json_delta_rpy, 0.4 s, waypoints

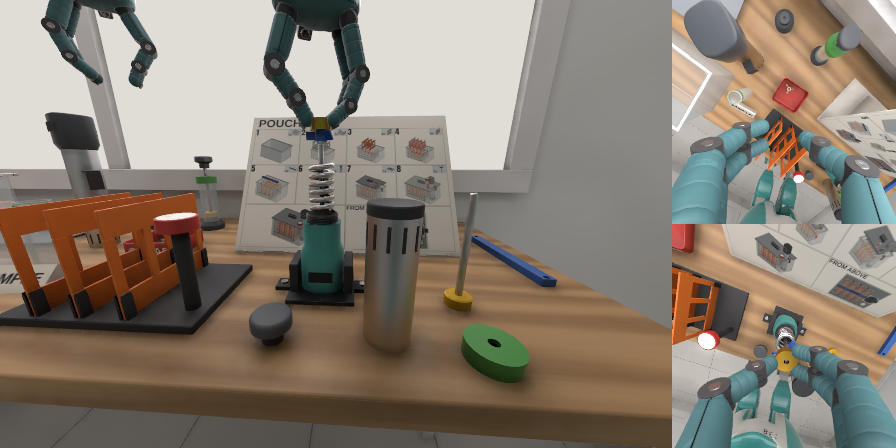R 463 -44 219, 0 0 -100, 18 -98 0, 12, tips 0 -15 144, 12 16 146, -12 14 146. L 642 257 302, 0 -1 -100, 38 -93 1, 32, tips 0 25 146, 12 -24 147, -12 -24 146. Base. Camera 189 -16 165, 95 -17 -26, -17 -98 0

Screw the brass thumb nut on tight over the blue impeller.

{"right": {"position": {"x": 1.6, "y": -2.3, "z": 2.0}, "rotation": {"roll": 0.1, "pitch": 0.0, "yaw": -47.3}, "grip": 0.00, "thumb": {"thumb_x": 0.0, "thumb_y": 22.3, "thumb_z": -12.0}, "index": {"index_x": 0.0, "index_y": -17.6, "index_z": -7.7}, "middle": {"middle_x": 0.0, "middle_y": -17.5, "middle_z": -7.8}}, "left": {"position": {"x": -0.1, "y": -1.1, "z": 0.8}, "rotation": {"roll": 0.5, "pitch": 0.1, "yaw": 0.4}, "thumb": {"thumb_x": 0.0, "thumb_y": 0.1, "thumb_z": -0.8}, "index": {"index_x": 0.0, "index_y": -0.7, "index_z": -0.3}, "middle": {"middle_x": 0.0, "middle_y": 0.3, "middle_z": 0.0}}, "base": {"forward": -0.2, "left": -0.2, "turn_left": 0.0}}
